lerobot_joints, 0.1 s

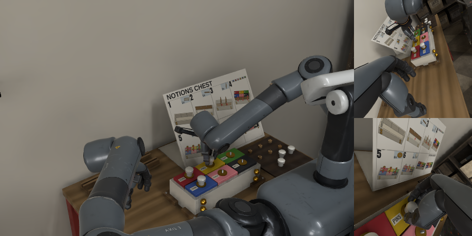R joints 108 44 -107 111 80 -89 144, 563 -86 121, 1 -1 -100, 53 -85 1, 23, tips 16 25 124, 25 65 125, 6 66 125, -14 43 57. L joints 90 116 -83 136 125 -50 -28, 438 261 209, 1 0 -100, -52 85 0, 66, tips 17 -6 124, 27 -88 125, 6 -88 125, -13 -40 67. Torso joints 590. Base. Camera -333 623 936, 73 -47 -50, -54 -84 0
{"right_j1.pos": 107.7, "right_j2.pos": 44.1, "right_j3.pos": -107.4, "right_j4.pos": 111.1, "right_j5.pos": 80.4, "right_j6.pos": -88.5, "right_j7.pos": 144.1, "right_grip.pos": 24, "right_thumb_x.pos": 16.5, "right_thumb_y.pos": 25.5, "right_thumb_z.pos": 123.9, "right_index_x.pos": 25.2, "right_index_y.pos": 65.3, "right_index_z.pos": 125.3, "right_middle_x.pos": 5.6, "right_middle_y.pos": 65.6, "right_middle_z.pos": 124.7, "right_ring_x.pos": -13.6, "right_ring_y.pos": 43.1, "right_ring_z.pos": 56.8, "left_j1.pos": 90.3, "left_j2.pos": 116.4, "left_j3.pos": -83.0, "left_j4.pos": 136.1, "left_j5.pos": 125.2, "left_j6.pos": -50.5, "left_j7.pos": -28.1, "left_grip.pos": 68, "left_thumb_x.pos": 16.6, "left_thumb_y.pos": -5.7, "left_thumb_z.pos": 123.8, "left_index_x.pos": 27.3, "left_index_y.pos": -87.8, "left_index_z.pos": 125.0, "left_middle_x.pos": 5.6, "left_middle_y.pos": -87.6, "left_middle_z.pos": 124.5, "left_ring_x.pos": -13.1, "left_ring_y.pos": -40.3, "left_ring_z.pos": 66.5, "t1.pos": 590.3, "forward.pos": 0.0, "left.pos": 0.0, "turn_left.pos": 0.0}

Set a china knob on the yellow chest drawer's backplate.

{"right_j1.pos": 108.5, "right_j2.pos": 51.9, "right_j3.pos": -111.4, "right_j4.pos": 119.7, "right_j5.pos": 67.3, "right_j6.pos": -76.6, "right_j7.pos": 128.6, "right_grip.pos": 30, "right_thumb_x.pos": 16.5, "right_thumb_y.pos": 21.9, "right_thumb_z.pos": 123.9, "right_index_x.pos": 25.1, "right_index_y.pos": 67.7, "right_index_z.pos": 125.3, "right_middle_x.pos": 5.6, "right_middle_y.pos": 68.2, "right_middle_z.pos": 124.8, "right_ring_x.pos": -13.4, "right_ring_y.pos": 42.5, "right_ring_z.pos": 57.4, "left_j1.pos": 90.3, "left_j2.pos": 116.3, "left_j3.pos": -83.0, "left_j4.pos": 136.1, "left_j5.pos": 125.2, "left_j6.pos": -50.5, "left_j7.pos": -28.0, "left_grip.pos": 69, "left_thumb_x.pos": 16.8, "left_thumb_y.pos": -5.7, "left_thumb_z.pos": 123.8, "left_index_x.pos": 27.8, "left_index_y.pos": -88.4, "left_index_z.pos": 125.0, "left_middle_x.pos": 5.6, "left_middle_y.pos": -87.6, "left_middle_z.pos": 124.5, "left_ring_x.pos": -13.2, "left_ring_y.pos": -40.3, "left_ring_z.pos": 66.6, "t1.pos": 590.6, "forward.pos": 0.0, "left.pos": 0.0, "turn_left.pos": 0.0}
